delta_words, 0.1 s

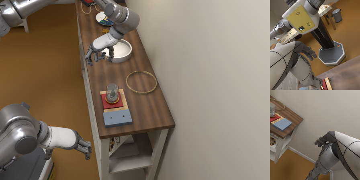R -153 791 449, 0 100 0, 98 0 19, 104, tips 9 -10 133, 25 112 135, 7 113 135, -11 113 131. L -87 805 918, 0 100 0, 94 0 33, 70, tips 12 -8 134, 25 -94 136, 7 -94 136, -11 -43 71. Camera 995, 6 73 68, 100 -8 0

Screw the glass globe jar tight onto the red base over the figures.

R right 0 L right 15 down 9 near 21 ccw 2 close 1t500498500i500500500m500501500r500500500
